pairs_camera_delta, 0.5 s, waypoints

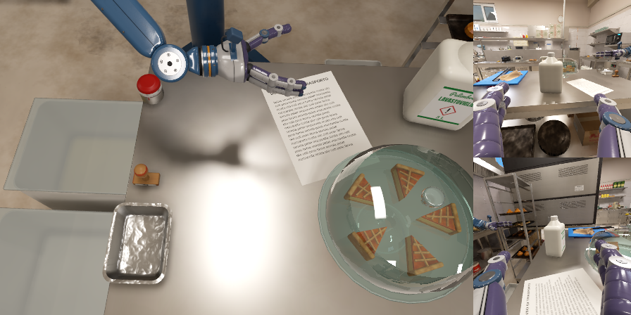R 107 -198 676, 99 -7 10, 11 91 -39, 126, tips 0 -75 146, 12 74 147, -12 74 147. L 573 -580 893, -15 92 -36, -99 -12 12, 126, tips 0 75 145, 12 -74 147, -12 -74 147. Camera 776, 0 -42 -91

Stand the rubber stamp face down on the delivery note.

R: position x=+0 y=+13 z=+3 rotation rx=+1.3 ry=-0.6 rz=+3.1 | L: position x=+0 y=+1 z=+0 rotation rx=-0.3 ry=+0.2 rz=+0.0
